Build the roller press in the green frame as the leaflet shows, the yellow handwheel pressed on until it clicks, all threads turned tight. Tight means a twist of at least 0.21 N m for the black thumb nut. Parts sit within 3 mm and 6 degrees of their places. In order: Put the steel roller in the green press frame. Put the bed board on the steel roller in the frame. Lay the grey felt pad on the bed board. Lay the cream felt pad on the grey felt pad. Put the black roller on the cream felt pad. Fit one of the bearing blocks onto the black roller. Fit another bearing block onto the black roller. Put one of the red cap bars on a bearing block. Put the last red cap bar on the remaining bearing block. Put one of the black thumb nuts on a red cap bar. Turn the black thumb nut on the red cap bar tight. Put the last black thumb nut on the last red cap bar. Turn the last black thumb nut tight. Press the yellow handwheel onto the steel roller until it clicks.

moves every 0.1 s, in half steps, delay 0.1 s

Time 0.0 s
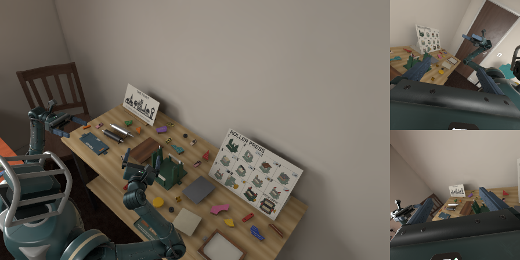C544 R458715439502507600595530496110e490778374 L378729483594508466468476408110e306796487

hold
R500494500 L500494500
R500482500e500482500 L500482500e500482500
R500466500e500466500 L500466500e500466500
R500454500e501454503 L500454500e501454503
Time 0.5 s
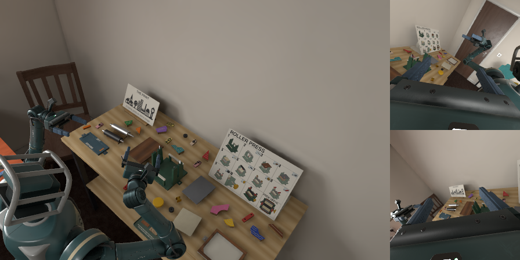C544 R458712439502507600595530496110e490776374 L378726483594508466468475408110e306794487

R500452500e501452503 L500452500e500454504
R500460500e499458502 L500458500e499458502
R500462500e500462500 L500462500e500462500
R500464500e500464500 L500466500e501466498
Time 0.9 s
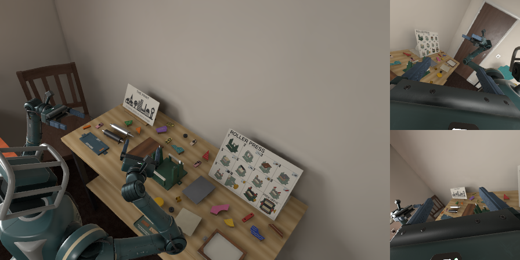C544 R458702439502507600595530496110e490766375 L378716483594508466468476408110e306784488

R500474500e500474496 L500474500e500472494
R500490500e498490495 Le498488493
hold
hold
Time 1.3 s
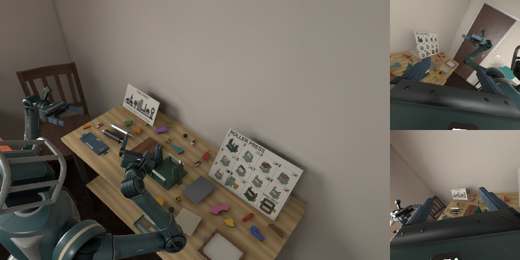C544 R458698439502507600595530496110e490761374 L378712482594508466468476408110e306778487

R500498500
hold
B501500499
B510498496
B526496490
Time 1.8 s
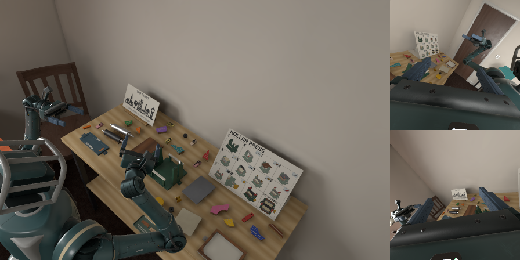C544 R458698439502507600595530496110e490761374 L378712483594508465468476408110e306779487

B540493484
B548491480
B549491479
B544493482
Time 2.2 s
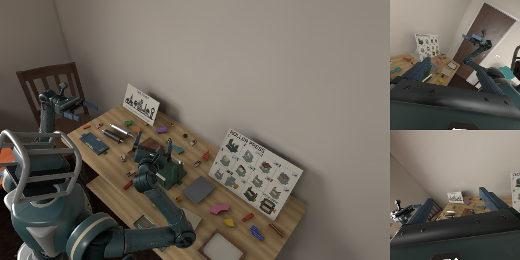C544 R472698446506507600595530492110e501761379 L394712493592508462464475410110e322779500

B532495487
B516497493
hold
hold
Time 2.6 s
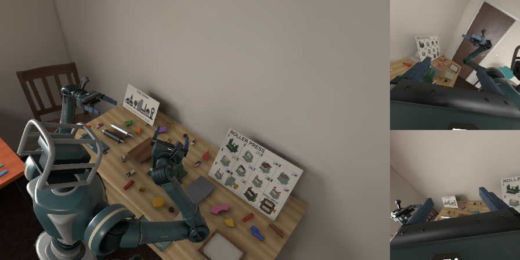C544 R487698452510507599595530488110e512761384 L410712502590508457460475412110e339779513

hold
hold
hold
hold
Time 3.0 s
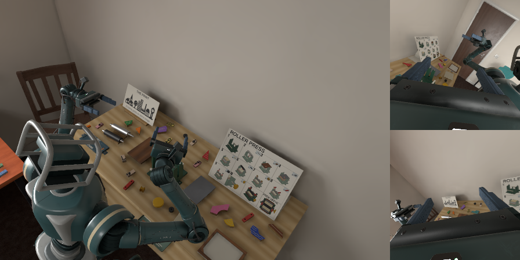C544 R485698451510507599595530488110e512761383 L409712501590508458460476411110e338779512

hold
L500508506503500503500
L499520515505502508500
L498536527511502515500
L497554542519502522500
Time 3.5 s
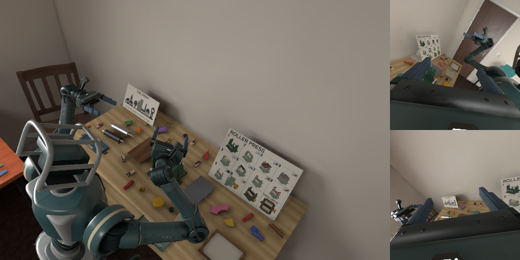C544 R485698451510507599595530488110e512761383 L409714503590511457461476411110e338778512

L494572555525504531500
L494584566529506537500
L492590570531506537500e465458508
L491592574530504539497e453450506
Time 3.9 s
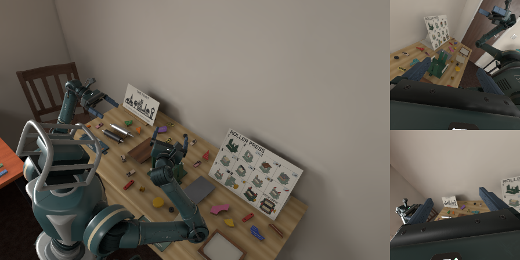C544 R485698451510507599595530488110e512761383 L408729515583538459462484409110e334773514

L488590575532504540500e463446507
L490588576532504538486e476448508
L490590576532504538500e486452508
L488588575532504540478e505468508
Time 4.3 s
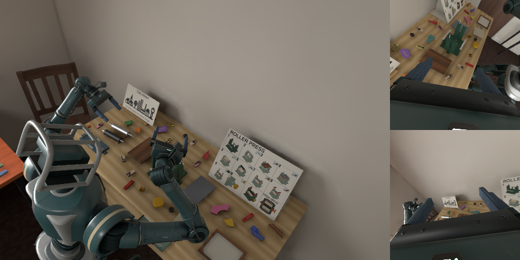C544 R485698451510507599595530488110e512761383 L406750531565569468461494408098e326762515

L488588577532504540500e515474510
L490588577530506539470e524486509
L488586577531506537500
L488584577532504538481
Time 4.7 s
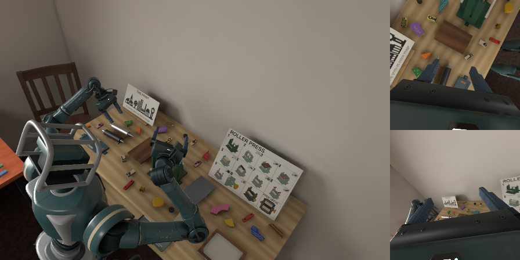C544 R485698451510507599595530488110e512761383 L403769548539591485457503410069e329756517

L490582577532504538500
L491580574531506537500
L491580567528504534500
L493576557524504526500
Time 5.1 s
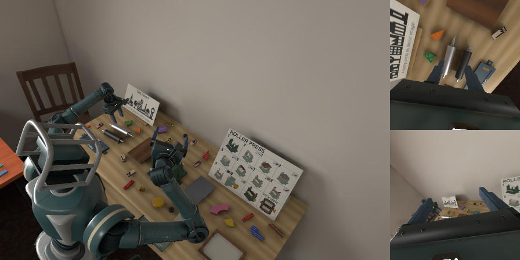C544 R485698451510507599595530488110e512761383 L399787565511599506451510413050e337757519

L498570540517502517500
L500562523509502510500
L502544511505500504500
L501526503
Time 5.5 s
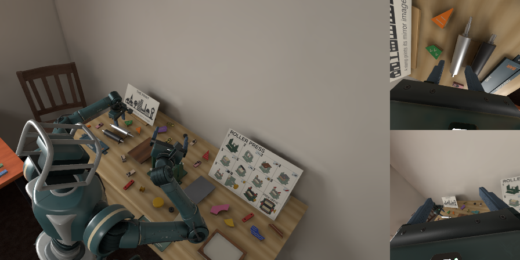C544 R485698451510507599595530488110e512761383 L398803575496598518447513416050e342760519

L502512501
L502506501
hold
hold
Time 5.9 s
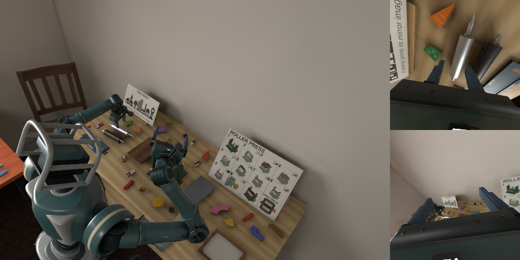C544 R485698451510507599595530488110e512761383 L398807575495598519448514416050e342762519

hold
L500506496500502500500
L497516492
L495528492500502500500
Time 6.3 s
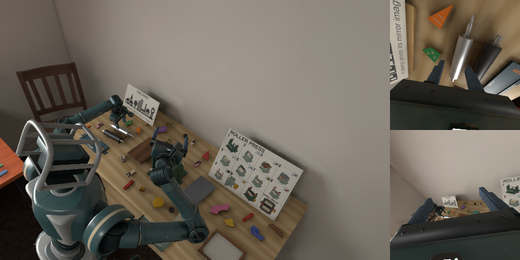C544 R485698451510507599595530488110e512761383 L398808574496598519447514416050e341762519

L496536494
L496536499
L497534503
L499528504
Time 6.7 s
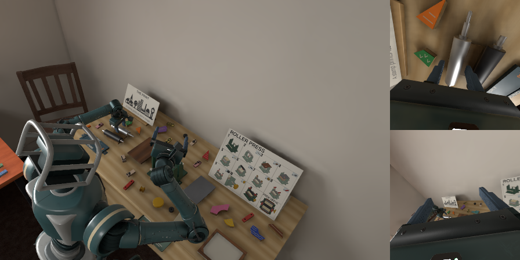C544 R485698451510507599595530488110e512761383 L397815574496598519446514417050e340765518

L499522504
L499512502
L500504500
hold
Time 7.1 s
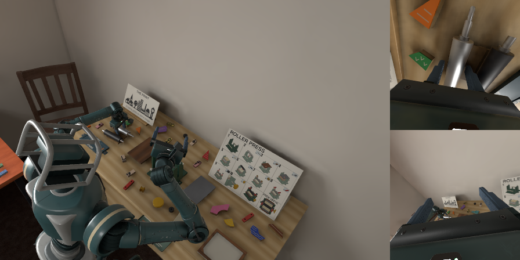C544 R485698451510507599595530488110e512761383 L397819574496598519446514417050e340766517

hold
L500498500500500500460
L500498500500500500460
L500500500500500500460
L500500500500500500461
hold
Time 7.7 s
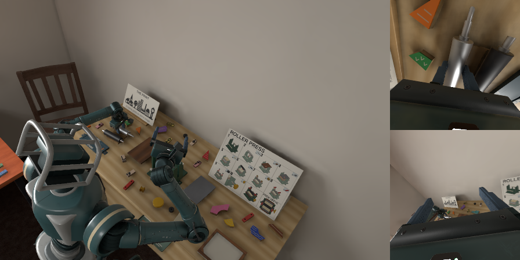C544 R485698451510507599595530488110e512761383 L397819574496598519446514417036e340766517

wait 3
L500496500
L500486500
L500466500
L500442500
L497424490
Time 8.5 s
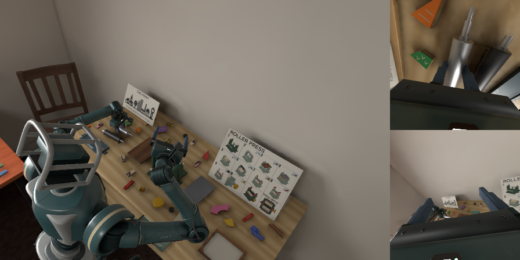C544 R485698451510507599595530488110e512761383 L397816574496598519446514417035e340765518

L493418478
L488414465
L483406455
L484408453500502500500
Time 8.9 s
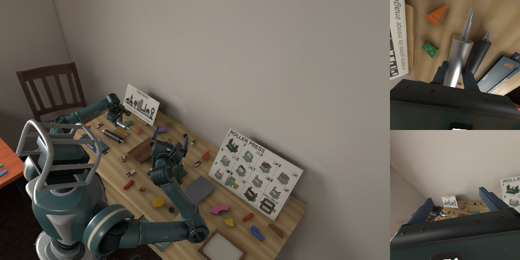C544 R485698451510507599595530488110e512761383 L395799570496598519446514417035e336760518

L485422460
L490442470
L495462481e491478501
L497478490e493480502
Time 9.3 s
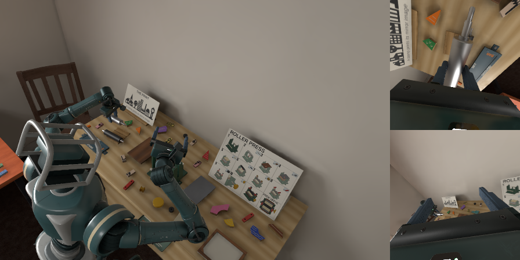C544 R485698451510507599595530488110e512761383 L392783561496598519446514417035e331754518

hold
hold
hold
hold
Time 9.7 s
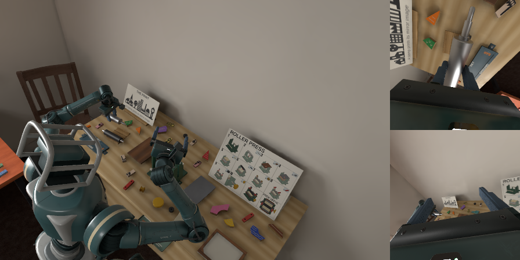C544 R485698451510507599595530488110e512761384 L392780560496598519446514417035e330752518

B499499500
B499495501
B500490503
B500484505
L501496498 B499479506
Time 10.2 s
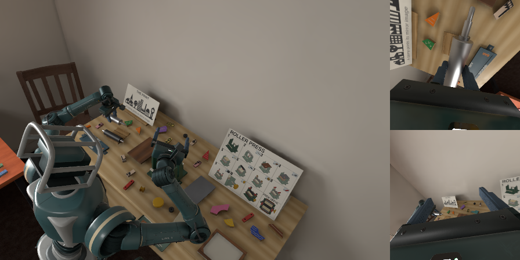C544 R487698450510507599595530489110e513761383 L393781558496598519446514417035e331752517

B498475507
B498472508
B499469508
B499467509
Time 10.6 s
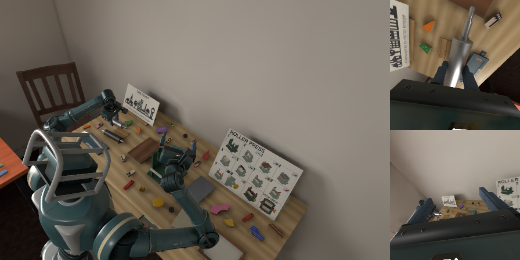C544 R494698444508507599595530491110e521761378 L397781550495598519448514416035e336752508

B499465510
B498464510
B498465509
B498466509
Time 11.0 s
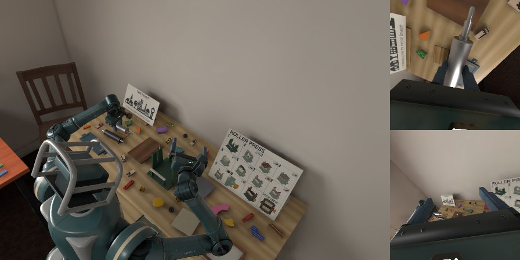C544 R504698436505507600595530494110e533761372 L404781540495598519451514414035e345752496

B499468509
B499470509
B499473508
B499477506
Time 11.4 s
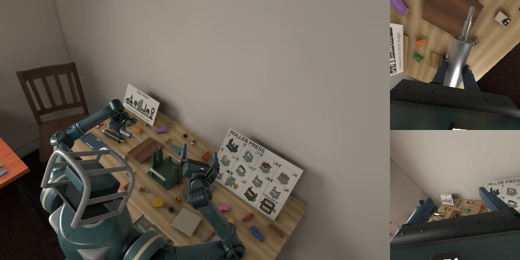C544 R514698430502507600595530496110e545761366 L411781531494598519453514413035e352752485

B499482505
B499487504
B500492502
B500496501
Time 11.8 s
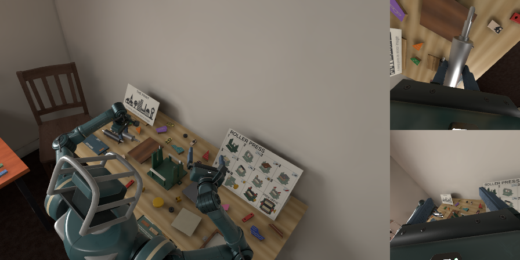C544 R519698427500507600595530498110e551761363 L414780526494598519454514412035e357752479

B499497501
B499493502
B498487503
B497482505
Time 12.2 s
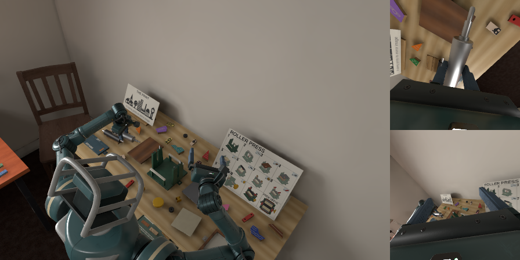C544 R520698426500507600595530498110e553761362 L415781524494598519455514412035e358752477

B497477506
B496473507
B496470508
B495467509
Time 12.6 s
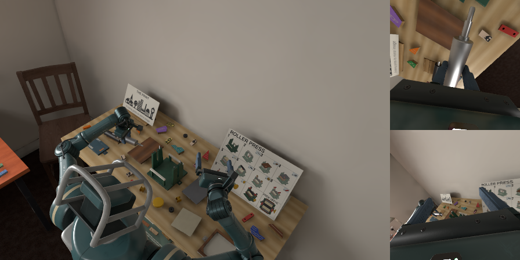C544 R527698420498507600595530500110e560761357 L420781517494598518457514411035e363752469

B495466509
B495465509
B495465509
B495465509
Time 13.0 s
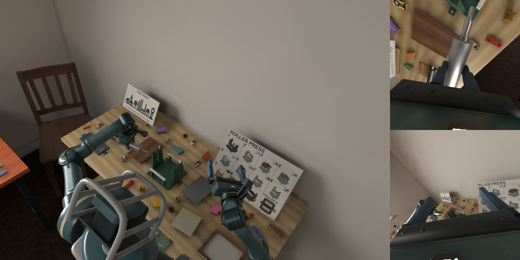C544 R536698412495507600595530503110e571761351 L427781506493598518459514410035e372752457

B495466509
B495468509
B496472508
B497475506
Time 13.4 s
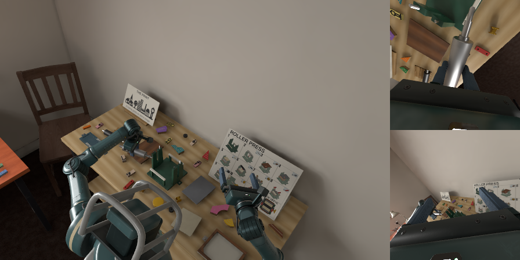C544 R546698405492507599595530505110e583761344 L434780496492598518462514409035e380752445

B497479505
B497484505
B498489503
B499494501
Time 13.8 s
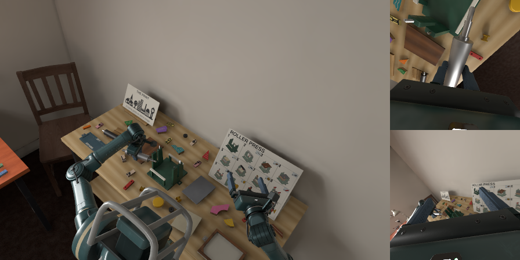C544 R552698401491507599595530507110e590761341 L438780490492598518463514408035e386752437

hold
hold
hold
hold
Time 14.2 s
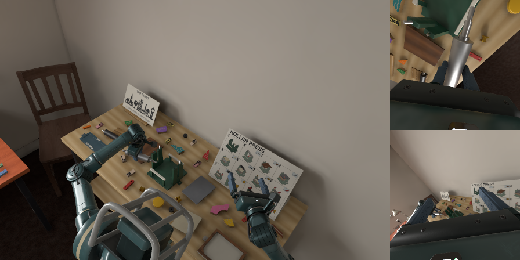C544 R552698401491507599595530507110e591761340 L439781489492598518463514408035e387752436

hold
L510496502503502499500
L522494504505506498500
L540492507508512495500
L560492510512516492500
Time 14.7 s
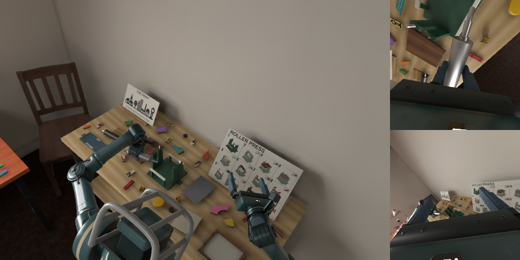C544 R552698401491507599595530507110e591761340 L441780490493598520461516409035e388752437

L582490514517520489500
L596488518521526489500
L602486518522528487500
L599488516520526488500
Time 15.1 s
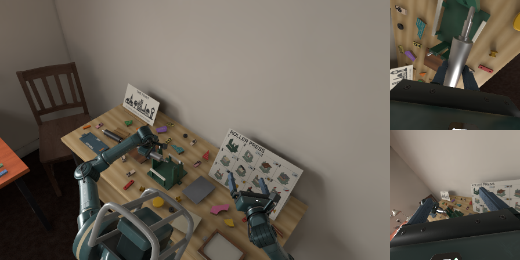C544 R552698401491507599595530507110e591761340 L458779493505595532449529419035e395753440

L572504513514518491500
L542520508509512493500
L516524504
L503516499
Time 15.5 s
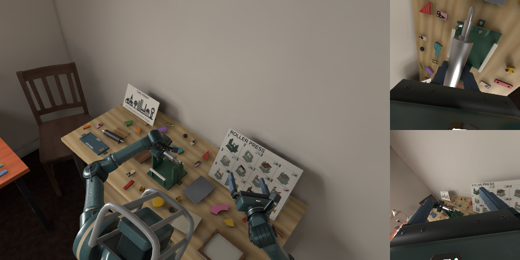C544 R552698401491507599595530507110e591761340 L474781496517590540441541431035e402755441

L499508497
L498502499
hold
hold
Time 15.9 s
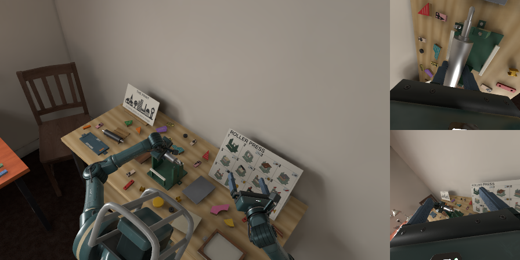C544 R552698401491507599595530507110e591761340 L475784496517590540440542432035e401757441

L501496498
L501496498502500501500
hold
hold
hold
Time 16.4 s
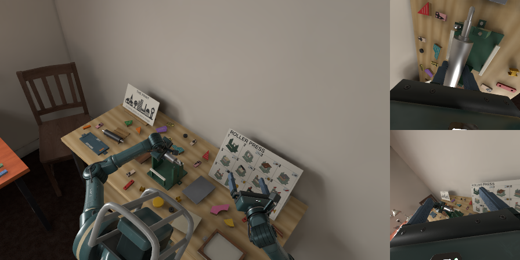C544 R552698401491507599595530507110e591761340 L475784496517590541440542432035e401757441

hold
L502506501
L504516501
L502526501
L500528500
L500528500
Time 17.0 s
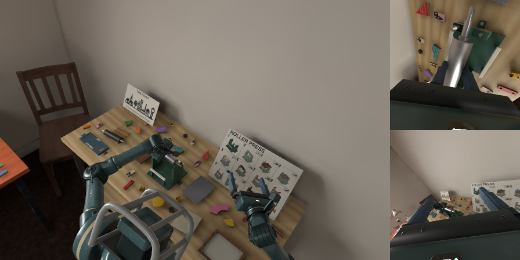C544 R552698401491507599595530507110e591761340 L475788496517590541440542432035e402758441

L501526498
L499536497
L500548500
L500556500
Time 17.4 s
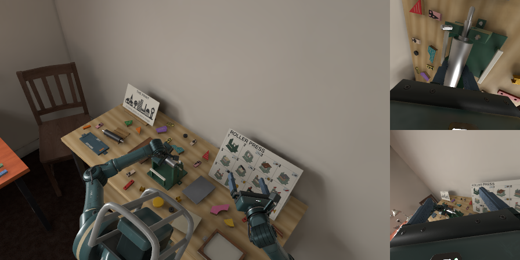C544 R552698401491507599595530507110e591761340 L475795496517590541440542432035e401761440

L500554500
L498548499
L500538500
L500526500
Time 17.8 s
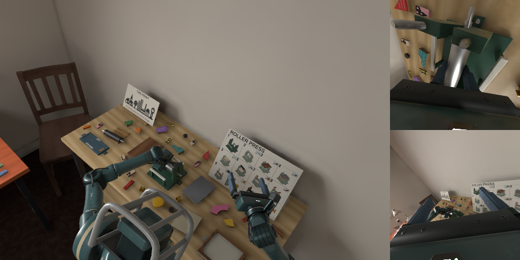C544 R552698401491507599595530507110e591761340 L475808496517590541440542432036e400766439

L500516500
hold
hold
hold
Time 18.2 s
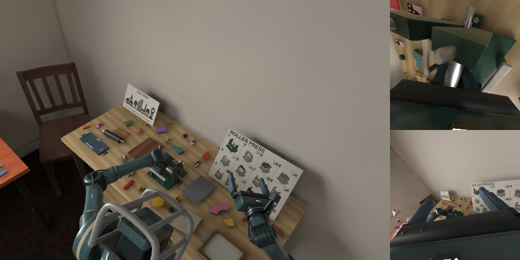C544 R552698401491507599595530507110e591761340 L475812496517590541440542432035e400767438

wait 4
L500498500500500500512
hold
L500498500
hold
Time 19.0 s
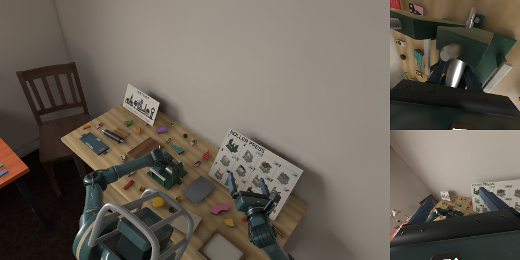C544 R552698401491507599595530507110e591761340 L475812497517590541440542432047e400767438

hold
hold
hold
hold
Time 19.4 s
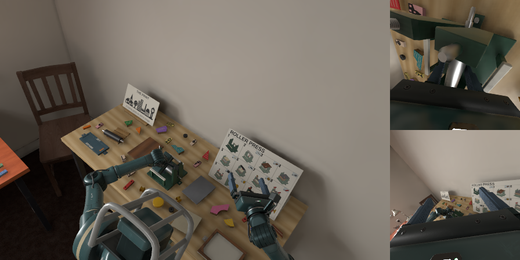C544 R552698401491507599595530507110e591761340 L475812497517590541440542432047e400767438

L498502499
hold
L500502500
hold
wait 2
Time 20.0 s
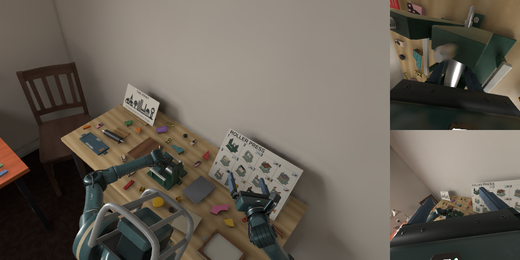C544 R552698401491507599595530507110e591761340 L475812496517590540440542432047e400767438

L500490500
L501476498
L500456500
L500438500
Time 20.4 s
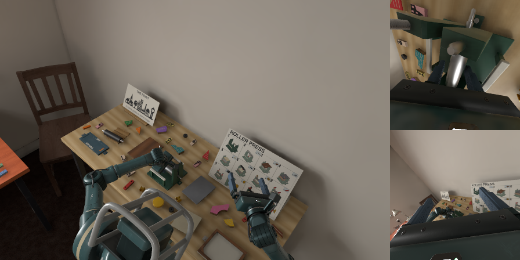C544 R552698401491507599595530507110e591761340 L475809496517590540440542432047e400767438

L498424499
L498416499
L493420502498502495500
L481432504496506488500
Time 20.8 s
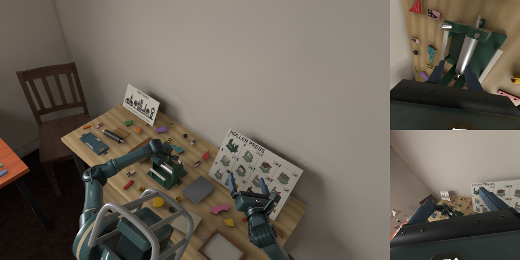C544 R552698401491507599595530507110e591761340 L475792496518590540440542432047e400761440

L460448508492512476500
L442460512489518466500
L424470518496518460500
L416474523505512455500
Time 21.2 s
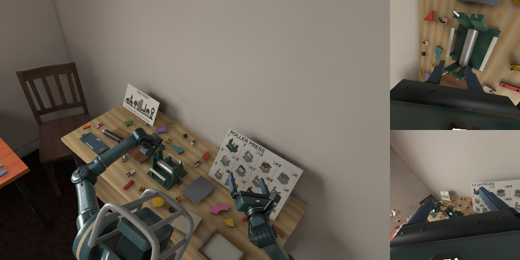C544 R552698401491507599595530507110e591761340 L465781499539586532443550435047e390757437

L406482526515506456500
L403488529521498461495
L403500529529492470500
L407514531534486479500
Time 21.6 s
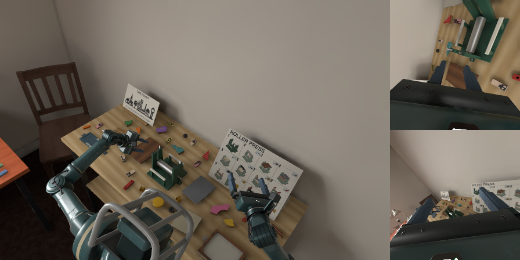C544 R552698401491507599595530507110e591761340 L444778504564565540461573444042e369756423

L418536529535484488500
L431556525531486493500
L445570522527488497500
L455576521523488500500
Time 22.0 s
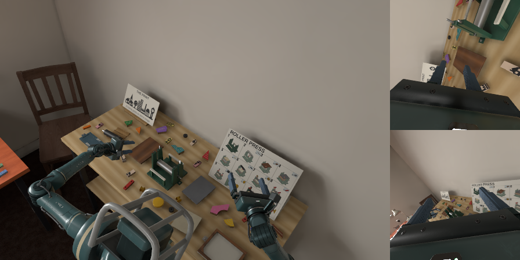C544 R552698401491507599595530507110e591761340 L427787510564547560472588461042e358749411

L472572522516490502500
L490562522510494502500
L502542516
L507524509
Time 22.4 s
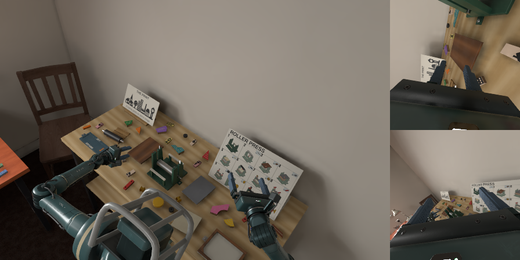C544 R552698401491507599595530507110e591761340 L422802514560541569474591469042e359754412

L506510507
hold
hold
L500500500
